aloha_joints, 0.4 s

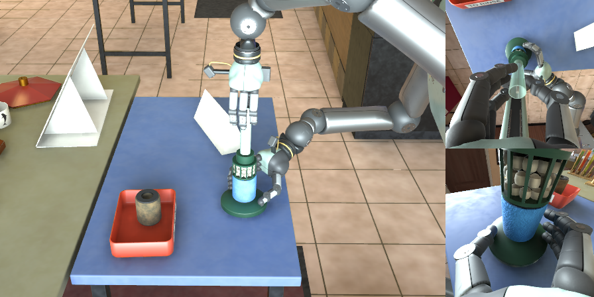R joints 3 21 -18 103 -42 -11 100, 540 0 38, 52 80 -30, 86 -48 19, 81, tips 0 -50 145, 23 49 147, 0 49 147, -23 49 147. L joints 128 4 -123 87 -61 38 -98, 551 9 253, 1 -1 -100, 0 -100 1, 24, tips 0 18 145, 23 -12 145, 0 -24 148, -23 -6 143. Torso joints 698. Base. Camera 428 1065 822, 14 -84 -52, -99 -16 0
[2.226, 0.071, -2.151, 1.525, -1.068, 0.667, -1.707, 0.19, 0.000, 0.018, 0.145, 0.023, -0.012, 0.145, 0.000, -0.024, 0.148, -0.023, -0.006, 0.143, 0.047, 0.359, -0.320, 1.796, -0.741, -0.186, 1.748, 0.64, 0.000, -0.050, 0.145, 0.023, 0.049, 0.147, 0.000, 0.049, 0.147, -0.023, 0.049, 0.147, 0.698, 0.000, 0.000, 0.000]

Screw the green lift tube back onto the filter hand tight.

[2.247, 0.070, -2.149, 1.513, -1.082, 0.695, -1.717, 0.42, 0.000, 0.036, 0.145, 0.023, -0.032, 0.147, 0.000, -0.037, 0.147, -0.023, -0.033, 0.146, 0.050, 0.362, -0.325, 1.779, -0.746, -0.187, 1.740, 0.64, 0.000, -0.050, 0.145, 0.023, 0.049, 0.147, 0.000, 0.049, 0.147, -0.023, 0.045, 0.147, 0.697, 0.000, 0.000, 0.000]
